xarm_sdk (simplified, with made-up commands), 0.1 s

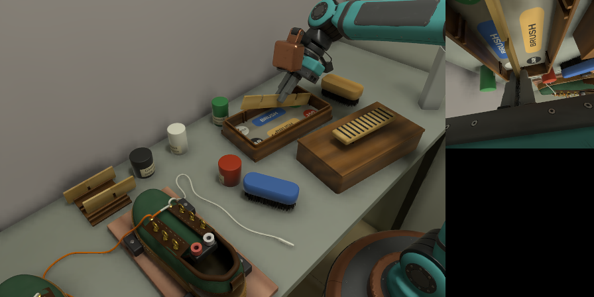R 555 15 94, 15 66 -73, -97 22 0, 4. Camera 128 693 629, 51 -54 -67, -75 -66 -4
arm.set_servo_cartesian([555.2, 14.9, 94.3, -179.7, 42.8, -102.7])
arm.set_gripper_position(29)

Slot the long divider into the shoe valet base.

arm.set_servo_cartesian([555.2, 16.6, 97.2, -180.3, 42.8, -103.1])
arm.set_gripper_position(1)
